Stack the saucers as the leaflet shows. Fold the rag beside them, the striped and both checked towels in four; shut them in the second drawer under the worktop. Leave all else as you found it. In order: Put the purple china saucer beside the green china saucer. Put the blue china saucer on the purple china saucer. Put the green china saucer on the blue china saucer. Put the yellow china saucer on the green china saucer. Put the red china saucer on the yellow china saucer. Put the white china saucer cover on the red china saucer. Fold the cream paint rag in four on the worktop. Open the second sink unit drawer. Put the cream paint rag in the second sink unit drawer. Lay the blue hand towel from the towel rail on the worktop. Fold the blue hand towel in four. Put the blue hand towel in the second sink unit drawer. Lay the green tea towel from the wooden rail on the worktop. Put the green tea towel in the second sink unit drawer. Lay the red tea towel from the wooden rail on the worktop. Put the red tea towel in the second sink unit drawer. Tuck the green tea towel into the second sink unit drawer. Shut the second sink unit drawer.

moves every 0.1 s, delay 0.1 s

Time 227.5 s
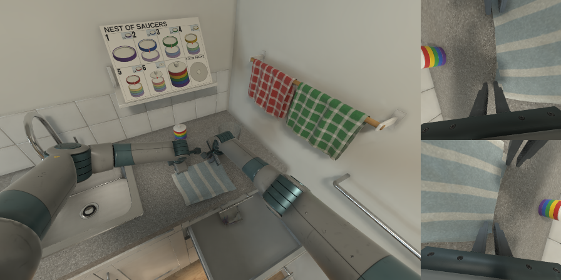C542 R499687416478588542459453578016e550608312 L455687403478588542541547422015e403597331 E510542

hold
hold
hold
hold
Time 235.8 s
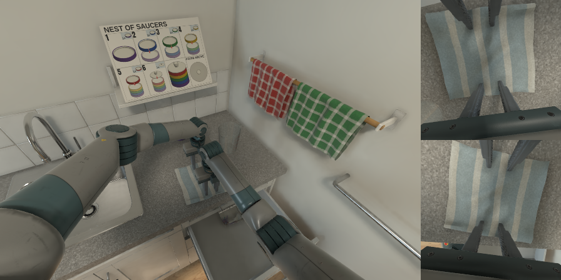C542 R500689369499600503592500539039e545630294 L484689405498600503408500460039e435590342 E510542

R501502499500500500490 L500502499500501500490
R501502499500500500490 L500502499500500500490
R501503499500500500490 L500502498500500500494
hold
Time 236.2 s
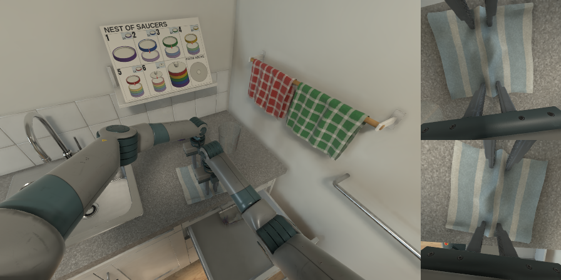C542 R500689369499600503592500539025e545630294 L485689405499600503408500461026e435590342 E510542

R501502499 L500501498
hold
R501502499501500500490 L500501498500500500490
R501502499501500500490 L500502498500500500490
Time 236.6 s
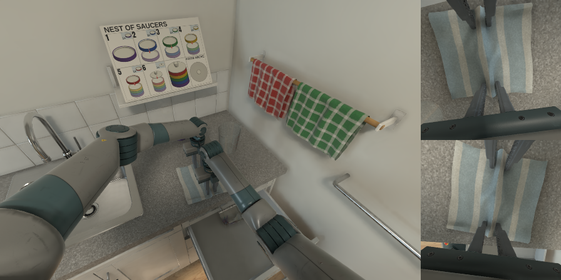C542 R500689369499600503592500539016e545630294 L485689405499600503408500461016e435590342 E510542

R501502498500500500497 L500502498500500500496
hold
L500501498
hold
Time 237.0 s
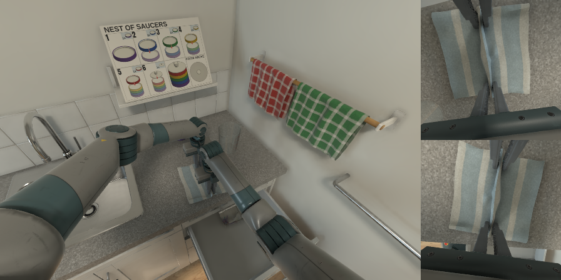C542 R500689369499600503592500539013e545630294 L485689405499600503408500461013e435590342 E510542

R501502499500500500494 L500502498501500500494
R501502499500500500494 L500502498501500500494
L499501498
hold
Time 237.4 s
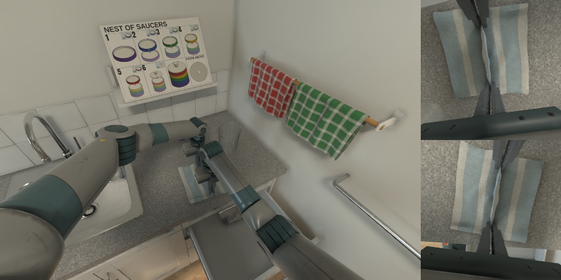C542 R500689369499600503592500539005e545630294 L485689405499600504408501461005e434590342 E510542

L499502499
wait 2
R502503499
R502503499501501500495
hold
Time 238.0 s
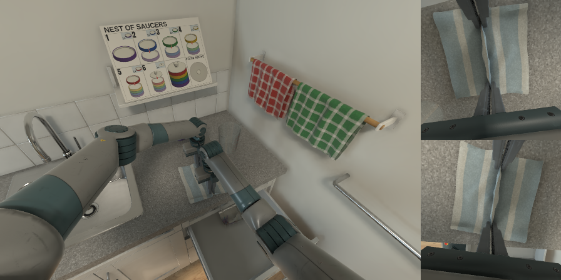C542 R500689369499600503592500539005e545630294 L485689405499600504408501461005e434590342 E510542

L499502498500500501500
R501502498500500500500
hold
hold
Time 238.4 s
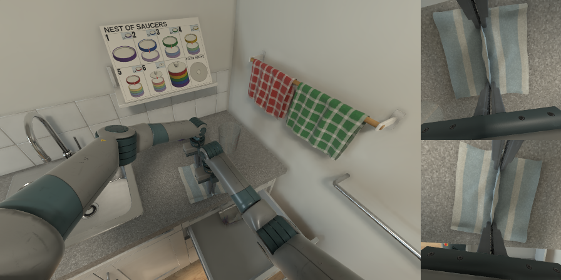C542 R500689369499600504592499539003e545630294 L485689405499600504408500461005e434590342 E510542

R501503499
hold
hold
R501502498
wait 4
R501503499
hold
hold
hold
R501502498
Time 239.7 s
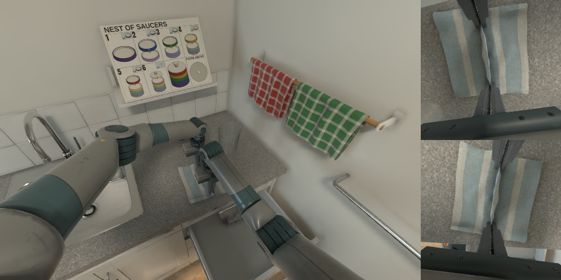C542 R500689369499600504592499539003e545630294 L485689405499600504408500461005e434590342 E510542

hold
hold
hold
hold
R501503499
hold
hold
hold
R501502498
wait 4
R501503499
hold
hold
hold
R501502498
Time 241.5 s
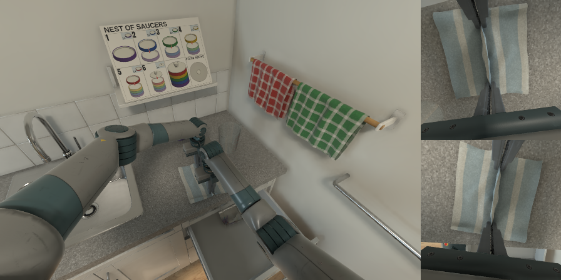C542 R500689369499600504592499539003e545630294 L485689405499600504408500461005e434590342 E510542

hold
hold
hold
hold
R501503499
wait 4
R501497498 L499496498
R501492498 L499491498
R501484498 L499483499500500500495
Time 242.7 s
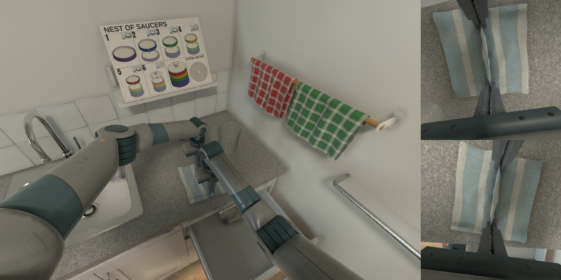C542 R500688368499600504592499539003e545630293 L484688404499600503408500461004e434589341 E510542

R501477498 L500475499
R501473497 L500471498500500499500
R501472497500500499500 L500470497
R502472498500499499500e505490511 L499471497
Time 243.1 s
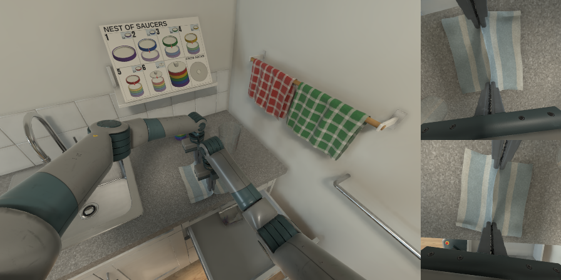C542 R500680368499600504592499539003e545630294 L484680404499600504408501461003e429585342 E510542

R502473498500499498500e509487514 L500472497501499499500
R505473497501496497500e512488513 L499473495501496497500
R506473497502493496500e510489512 L499473493502493496500
R508473496502491495500e513489512 L498473491502491495500
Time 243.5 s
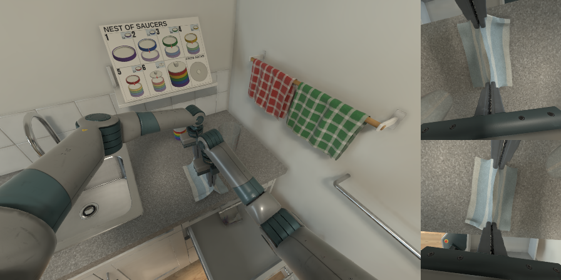C542 R501672368502600505591496542003e549627297 L484672403502600505409504458003e423580342 E510542

R509474496502491495500e516486514 L497473491503491494500
R508476496502491495500e516486514 L497475491503491495500
R508479497502492495500e515485514 L498478492502492495500
R507482497502493496500e514486512 L499483493502493496500
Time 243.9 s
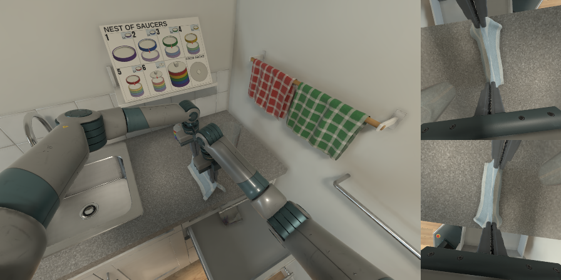C542 R503664367507599509585489551003e554623302 L483664401507599509415511449003e414577342 E510542

R506486497501495497500e512487511 L499486494501495497500
R504491497 L499491496501497498500
hold
R501497499500499500500
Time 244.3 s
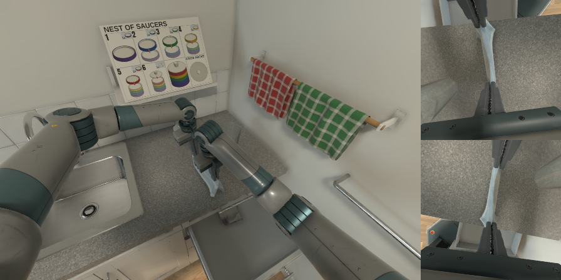C542 R505661367510599510583486554003e557620304 L482660400510599510417514445003e410575341 E510542

hold
hold
R501499498
hold
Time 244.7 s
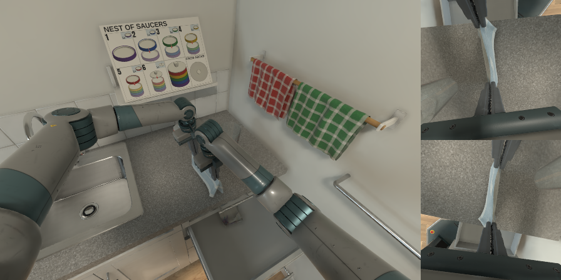C542 R505660367509599510582486555003e558620304 L482660400510599510417514445003e410575341 E510542

hold
hold
hold
hold
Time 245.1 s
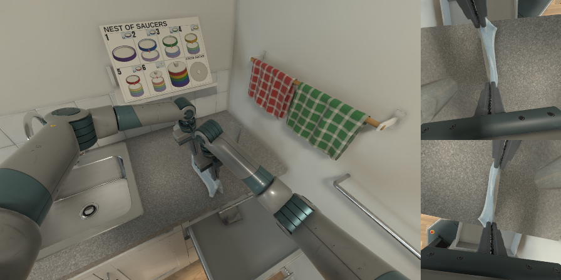C542 R505660367509599510582486555003e558620304 L482660400510599510417514445003e410575341 E510542

hold
hold
hold
hold
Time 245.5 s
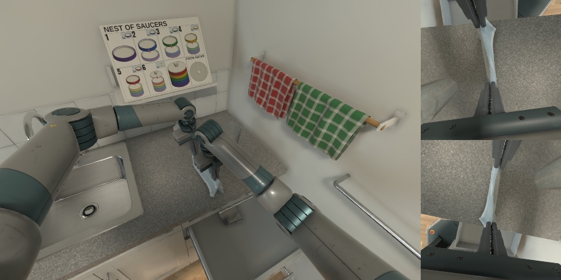C542 R505660367509599510582486555003e558620304 L482660400510599510417514445003e410575341 E510542

hold
hold
hold
R502499498 L501499497500499500500
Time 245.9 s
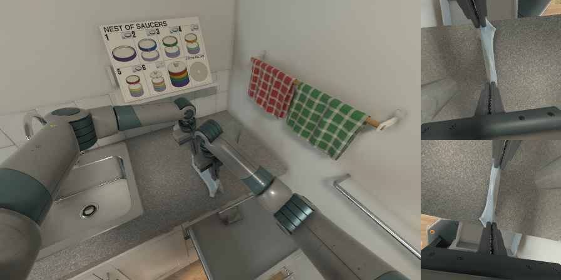C542 R504660367509599510582486555003e558620304 L482660400510599510417514445003e410575341 E510542

R505499496501496499500e509496503 L502498492502495499500
R509499494503492497500e520493505 L502498485503491498500
R514498492505486496500e532490507 L502498476505486496500
R518498490506482495500e538489507 L503499470506482495500
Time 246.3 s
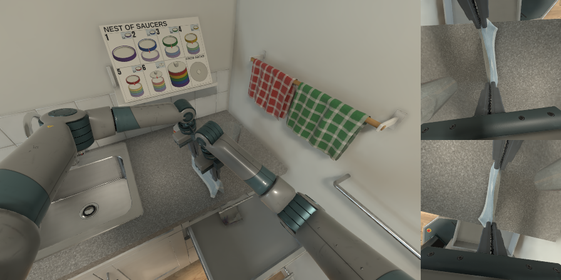C542 R507660365511598514578482560003e563619305 L482660396511598514423517439003e406576339 E510542

R520498489506480494500e542486506 L503499465507480493500e475505489
R520498487506479494500e541484506 L504499464507479493500
R520499488506479494500e539486503 L503498464507478493500
R520499488506479494500 L503498464507478493500
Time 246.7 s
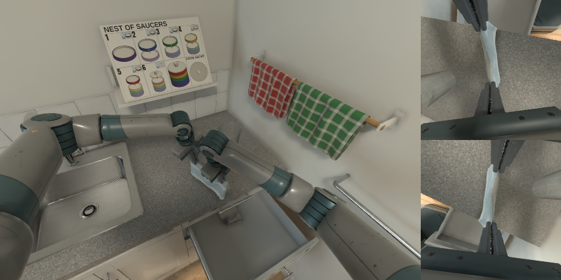C542 R513660362514596525560472575003e577615306 L483660385513596525440528425003e398577336 E510542

R520499488506479493500 L503498464507478493500
R519498488507479493500 L503498463507478493500
R519499487507479494500 L505499462506478493500
R519500487506479494500 L507501461506478495500
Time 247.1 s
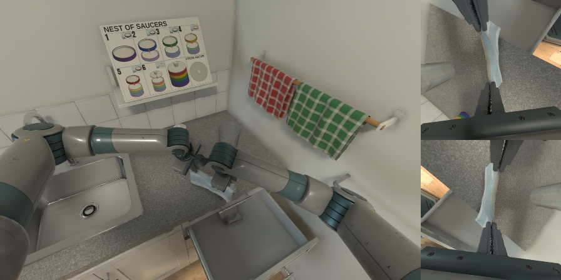C542 R519660359514592536538462584003e588613305 L484660374513592536463538415003e393583332 E510542

R520504487504478496500 L511505459504478497500
R520507486503477498500 L515508457503477499500
R520510485501477500500 L518511454501477499500
R520512484501477500500 L520512453501476500500
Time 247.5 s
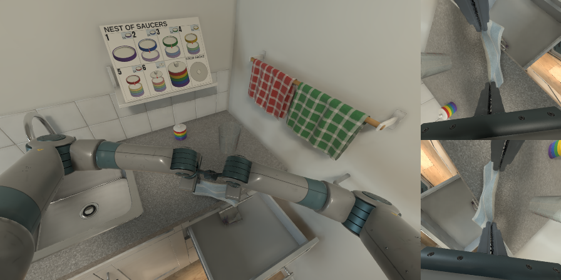C542 R525662355507590542514457589003e601612300 L488662360506591542487542410003e400592332 E510542

R520512483500477500500e541499476 L520512452501476500500
R519512483501477500500e541499473 L520512452501476501500
R519512483501477501500 L519513452501477501500
R519514482500477501500 L519515453500477500500e551528497
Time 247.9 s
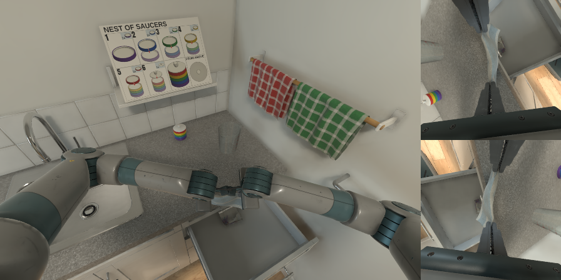C542 R531666350496590543491457590003e614611292 L494667345494590543512543411003e415605331 E510542

R518519481499479500500 L518520455499480500500e546517501
R516525480497483499500 L517526459497484499500e540506504
R514533478496487498500 L516533463495489498500e532501505
R513539477494490498500 L515538466493492497500e524505500
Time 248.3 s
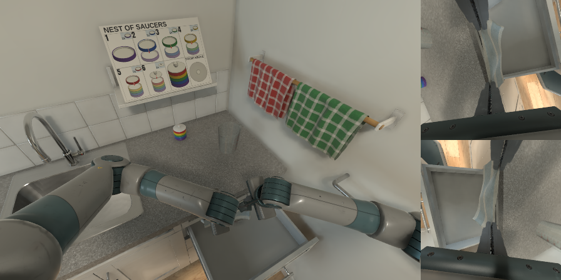C542 R536674344487591539472459587003e623610285 L500675331486591539529541414003e429609332 E510542

R513543476493492497500 L514541468493493497500e518515493
R512544476493493497500 L514542468492494497500e513523486
R512545475492494497500 L514543468493494497500e511528481
R513545474492494497500 L515543468493494496500e510528480
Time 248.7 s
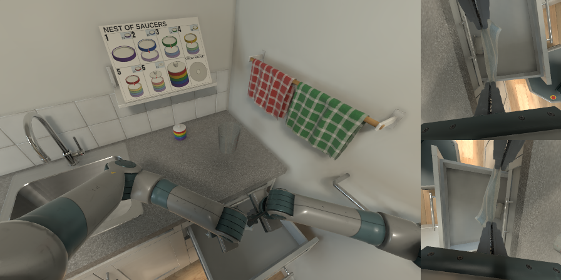C542 R541689336487594531463467587003e626612280 L505689321486594530537533413003e435616328 E510542

R513545475493493497500 L514543469493494496500
R513545475493493497500 L514543469493494496500
R512545474492495496500 L514543470492495496500
R513544474491498496500 L514544471491497496500
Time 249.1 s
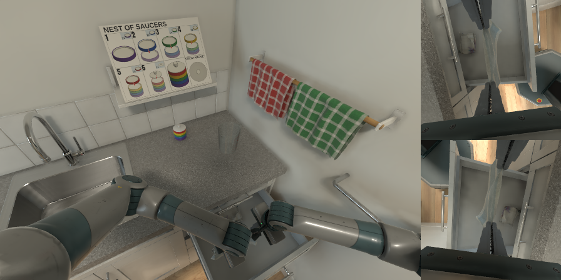C542 R545704328489597522456476586003e626616277 L510703311488597522544525414003e438625321 E510542

R513544473491499495500 L514545472491499495500e501526474
R513544474491500495500 L513545472491500494500
R513544473491500495500 L513545472491500494500
R513544472491500495500 L513545472491500494500
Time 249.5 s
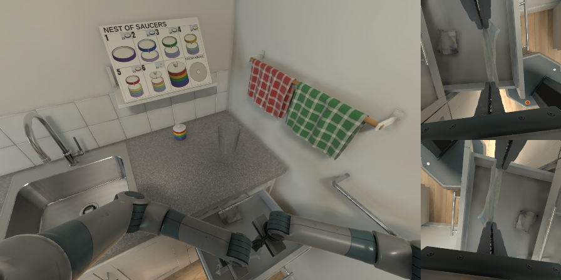C542 R550719320494599511454487588003e623620275 L515719302493599511546513412003e439633313 E510542

R512540475492500495500 L512542474491500495500
R510536477493500496500 L510537477492500495500
R508528482494500497500 L509530481494500496500
R507521486496500497500 L507522485496500497500
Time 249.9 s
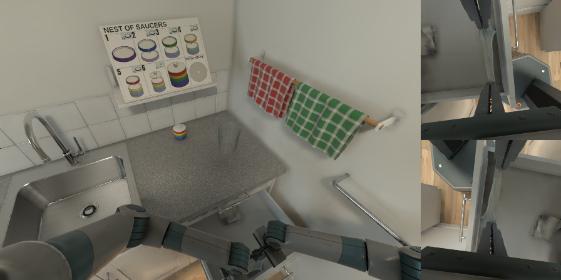C542 R554732312498600502454497589003e620625273 L519732294498600502546502411003e440639306 E510542

R504513491497500498500 L504513490
L501506495499500499500
hold
hold
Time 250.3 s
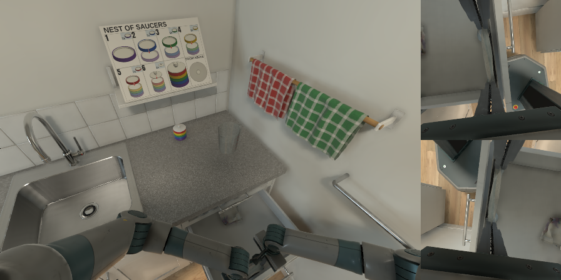C542 R555736310500600500454500589003e618626273 L520735292499600500546500411003e441640304 E510542

hold
hold
hold
R499499500 L499499500
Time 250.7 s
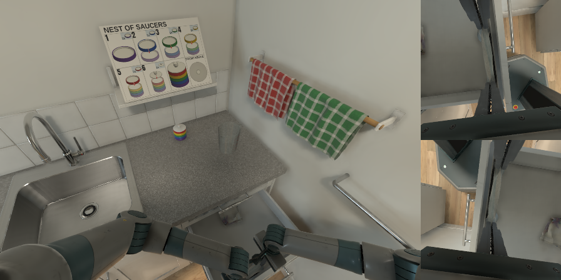C542 R555736310500600500454500589003e618626273 L520736292499600500546500411003e441640304 E510542

R498499500 L498500500
hold
hold
L499499500
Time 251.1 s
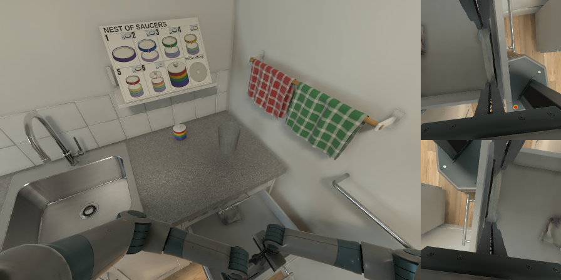C542 R554736310500600500454500589003e618626273 L520736292499600500546500411003e441640304 E510542

hold
hold
hold
hold
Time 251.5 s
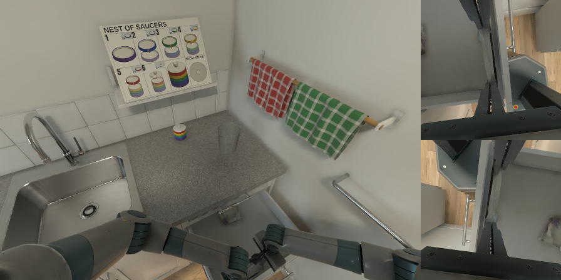C542 R554736311500600500454500589003e618626273 L520736292499600500546500411003e441640304 E510542

hold
R498501503 L498502502499500499500
R496504506499500499500 L496504506
R493507510498500498500 L493508510498500498500
R492509513497500498500 L492510513497500498500e492495507
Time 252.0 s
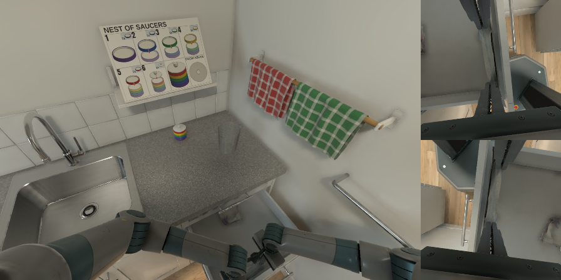C542 R554737312500600499454501589003e616627275 L519737294500600499546499411003e439640305 E510542

R491511515497499498500 L491511514496500497500
R492512515497499498500 L491512515
R492513515498500498500 L491512515497500498500
R492513514498500498500 L491513515497500498500
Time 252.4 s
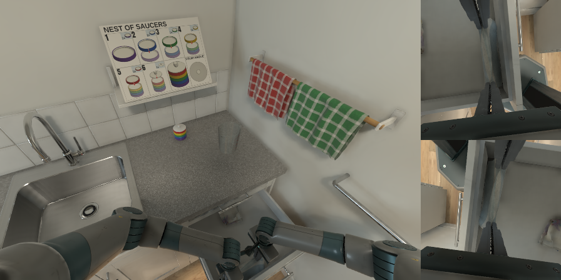C542 R551741317502600495453506588003e608628279 L516741299503600495546494411003e437639306 E510542

R492513514498500498500 L492514514497500498500
R492514514497500498500 L492514514497500498500
R492514514497500498500 L492515513497500498500
R492514514497500498500 L492514514
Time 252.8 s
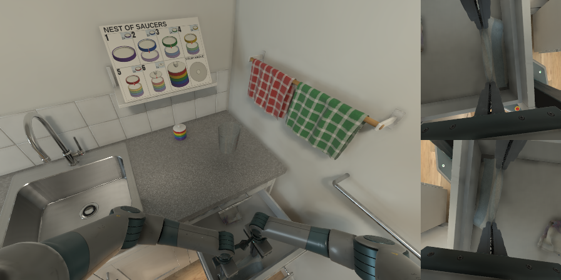C542 R549746322504600491454510588003e600631283 L514746304505599491546490412003e436638306 E510542

R492514514 L492515513498500498500
R492514513498500499500 L492515513498500499500
R493515512498500499500 L492515513498500499500
R493515512498500498500 L493515513498500499500
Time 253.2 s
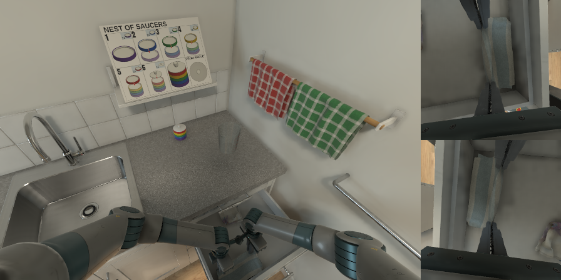C542 R546751327505599488454513588003e590633286 L511751308506599488546487412003e436639306 E510542

R493516512498500498500 L493516513498500499500
R493515512 L493516512498500498500
R494514512499500499500 L493514511498500499500
R494513511499500499500 L493512510498500499500
